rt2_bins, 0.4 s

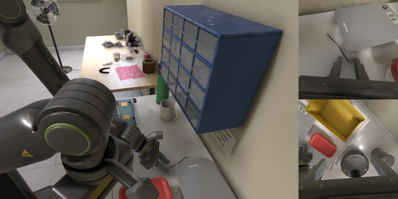R 598 69 1117, 0 0 -100, 0 -100 0, 110. L 576 385 821, 62 27 -74, 41 -91 0, 30. Camera 739 -18 1454, -42 70 -58, 85 52 1

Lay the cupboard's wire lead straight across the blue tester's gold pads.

0 127 128 128 128 128 128 0 130 129 122 128 128 128 186
